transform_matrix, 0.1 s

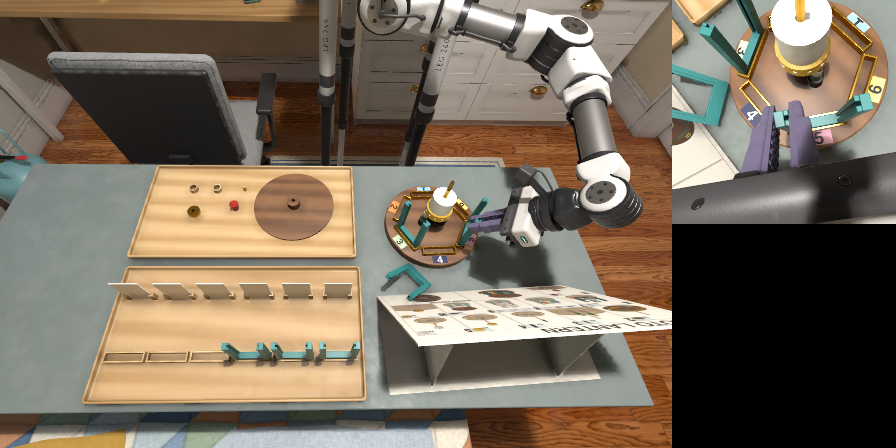R 580 285 923, -14 -60 -78, -97 23 1, 10. Base. Camera 995 74 1509, -50 -10 -86, -24 97 2
matrix: -0.174 -0.974 -0.143 0.580 -0.765 0.225 -0.603 0.285 0.620 0.005 -0.785 0.923; gripper: 0.010
base: 0.000 0.000 0.000

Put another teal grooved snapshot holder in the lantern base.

matrix: -0.174 -0.974 -0.144 0.580 -0.765 0.225 -0.603 0.285 0.620 0.005 -0.785 0.917; gripper: 0.000
